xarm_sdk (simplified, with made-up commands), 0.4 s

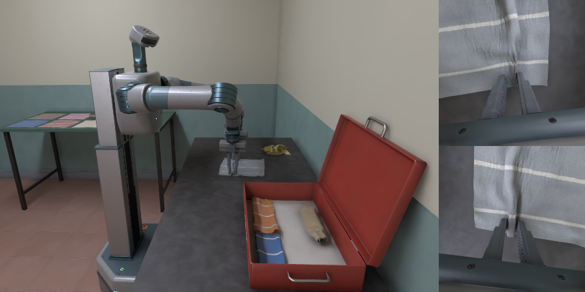R 514 -83 14, 0 2 -100, 100 -8 0, 21. L 529 120 14, 0 -3 -100, -100 9 0, 21. Base. Camera 527 -1507 625, -5 95 -31, 100 5 -1
right.set_servo_cartesian([513.5, -83.2, 13.7, -180.0, -1.3, 85.4])
right.set_gripper_position(142)
left.set_servo_cartesian([529.4, 120.5, 13.8, -179.9, -1.5, -95.0])
left.set_gripper_position(142)
base.move(0.0, 0.0, 0.0)

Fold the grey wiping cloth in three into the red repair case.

right.set_servo_cartesian([513.1, -83.5, 10.9, -180.2, -1.7, 85.4])
right.set_gripper_position(103)
left.set_servo_cartesian([529.5, 121.2, 10.9, -180.0, -1.5, -94.9])
left.set_gripper_position(102)
